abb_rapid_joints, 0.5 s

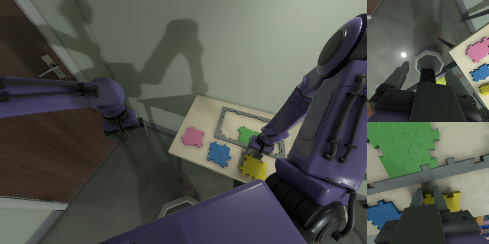R joints 147 22 -40 133 38 -12 -32, 260 -454 19, 0 0 -100, -70 -71 0, 30. L joints 163 3 29 115 4 -61 51, 414 90 227, 0 0 -100, 0 -100 0, 94. Torso joints 710. Base. Camera 121 -24 639, 58 -19 -79, -31 -95 0
T_ROB_R: MoveAbsJ [147.2,22.3,-40.3,133.1,38.3,-11.9,-32.3], vmax, fine, tool0;
T_ROB_R: g_MoveTo 29.7;
T_ROB_L: MoveAbsJ [163.3,2.9,28.5,114.7,3.5,-61.5,51.5], vmax, fine, tool0;
T_ROB_L: g_MoveTo 94.0;
Set_torso [710.3];
Set_base [0.0,0.0,0.0];

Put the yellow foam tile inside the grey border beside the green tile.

T_ROB_R: MoveAbsJ [146.9,22.8,-40.1,133.0,38.2,-11.4,-32.5], vmax, fine, tool0;
T_ROB_R: g_MoveTo 0.0;
